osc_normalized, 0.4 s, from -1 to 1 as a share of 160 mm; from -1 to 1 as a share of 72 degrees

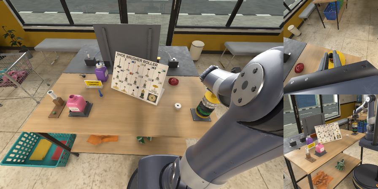R 464 -242 282, 40 -63 -67, -85 -53 0, 17. Base. Head 2 50. Camera 18 156 733, 65 3 -76, 4 -100 0

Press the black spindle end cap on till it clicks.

[0.001, -0.002, -0.055, 0.000, 0.000, 0.000, 0.84, 0.000, 0.000, 0.000, 0.000, 0.000]
